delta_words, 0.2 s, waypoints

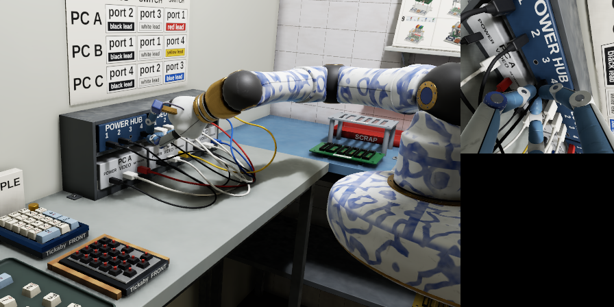R -150 262 968, -72 50 48, 16 -55 82, 5, tips 0 -10 147, 9 5 145, -10 3 147. Base. Camera 383, 2 29 96, 100 -6 0

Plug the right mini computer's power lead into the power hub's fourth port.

R left 1 up 1 away 2 tipaway 0 close 5t500503498i499499499m505499497 B500500500
